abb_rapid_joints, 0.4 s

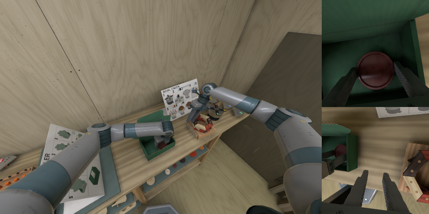R joints 66 47 -72 89 91 -83 20, 623 -273 182, -9 29 -95, 29 -91 -31, 34. L joints 60 5 -95 86 49 -85 109, 558 -60 21, 19 9 -98, 40 -92 0, 87. Torso joints 901. Base. Camera 140 -11 773, 74 -7 -67, -10 -99 0
T_ROB_R: MoveAbsJ [66.1,47.5,-71.6,89.0,90.7,-83.4,20.4], vmax, fine, tool0;
T_ROB_R: g_MoveTo 34.0;
T_ROB_L: MoveAbsJ [60.4,5.1,-94.8,86.0,48.9,-85.3,109.3], vmax, fine, tool0;
T_ROB_L: g_MoveTo 87.1;
Set_torso [901.3];
Set_base [0.0,0.0,0.0];

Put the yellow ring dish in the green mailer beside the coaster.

T_ROB_R: MoveAbsJ [66.1,47.5,-71.6,89.1,90.7,-83.4,20.4], vmax, fine, tool0;
T_ROB_L: MoveAbsJ [60.8,5.3,-94.5,86.7,49.2,-85.9,109.6], vmax, fine, tool0;
T_ROB_L: g_MoveTo 102.1;
Set_base [0.0,-0.2,0.0];
